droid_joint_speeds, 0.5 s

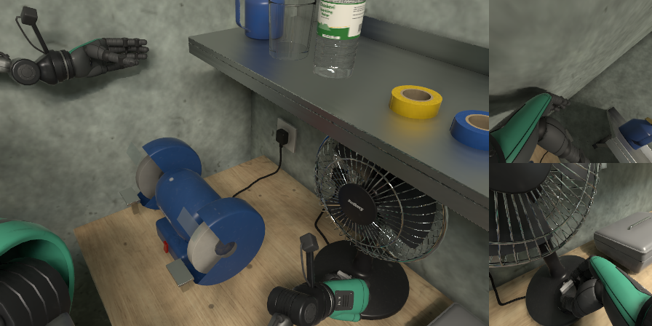R joints -24 27 42 113 15 -48 90, 385 -616 53, 77 2 -64, 2 -100 0, 13, tips 16 28 124, 16 67 125, 6 43 66, -10 40 59, -21 40 53. L joints 144 11 -139 93 158 23 75, 605 -123 426, 20 -98 -7, -98 -20 1, 96, tips 15 12 123, 21 -106 124, 4 -106 125, -13 -107 122, -28 -104 102. Torso joints 286. Camera -139 -508 697, 80 16 -58, 19 -98 0

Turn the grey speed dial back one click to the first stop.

[0.45, -0.30, -0.24, 0.08, -0.97, -0.57, 0.51, 1.00, 0.000, 0.000, 0.000, 0.000, 0.000, 0.000, 0.000, 0.004, -0.004, 0.000, 0.002, -0.003, -0.001, 0.002, -0.002, 0.01, 0.00, 0.00, 0.00, 0.00, 0.00, 0.00, 0.00, 0.000, 0.000, 0.000, 0.000, 0.000, 0.000, 0.000, 0.000, 0.000, 0.000, 0.000, 0.000, 0.000, 0.000, 0.000, -0.002]
